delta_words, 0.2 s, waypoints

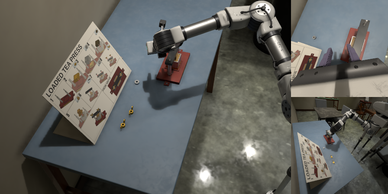R 0 977 1036, -10 79 61, 99 -1 17, 47. Base. Camera 1127, -4 78 62, 100 6 0

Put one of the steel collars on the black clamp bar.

R left 34 down 4 near 22 ccw 15
